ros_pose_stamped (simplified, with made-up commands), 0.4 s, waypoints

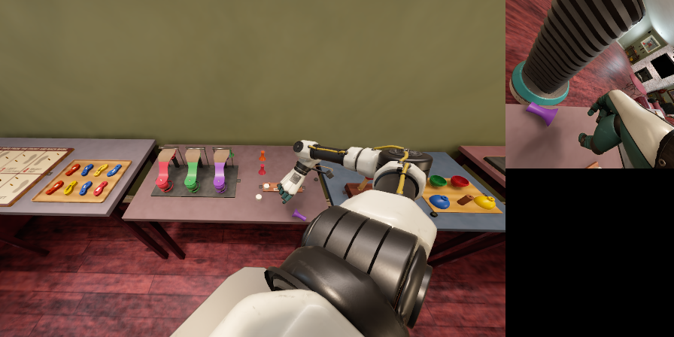R 259 -480 101, 16 8 -98, -17 98 5, 23, tips 15 20 124, 15 74 126, 6 43 74, -10 40 66, -21 39 59. Base. Head -44 46. Camera 48 -63 758, 50 -48 -73, -69 -72 0
pose: {position: {x: 0.2585, y: -0.4799, z: 0.1007}, orientation: {x: -0.083, y: 0.993, z: 0.033, w: 0.083}}
gripper: {position: 0.0234}
thumb: {thumb_x: 0.0148, thumb_y: 0.0202, thumb_z: 0.1240}
index: {index_x: 0.0150, index_y: 0.0739, index_z: 0.1257}
middle: {middle_x: 0.0061, middle_y: 0.0434, middle_z: 0.0743}
ring: {ring_x: -0.0098, ring_y: 0.0399, ring_z: 0.0657}
little: {little_x: -0.0211, little_y: 0.0394, little_z: 0.0594}
base: {forward: 0.0000, left: 0.0000, turn_left: 0.000}
head: {pan: -0.767, tilt: 0.808}

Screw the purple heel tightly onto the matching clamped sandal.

pose: {position: {x: 0.1487, y: -0.5038, z: 0.0474}, orientation: {x: -0.126, y: 0.969, z: 0.078, w: 0.200}}
gripper: {position: 0.0237}
thumb: {thumb_x: 0.0148, thumb_y: 0.0199, thumb_z: 0.1241}
index: {index_x: 0.0153, index_y: 0.0741, index_z: 0.1255}
middle: {middle_x: 0.0060, middle_y: 0.0434, middle_z: 0.0741}
ring: {ring_x: -0.0098, ring_y: 0.0399, ring_z: 0.0653}
little: {little_x: -0.0207, little_y: 0.0395, little_z: 0.0591}
base: {forward: 0.0001, left: 0.0001, turn_left: 0.001}
head: {pan: -0.765, tilt: 0.808}
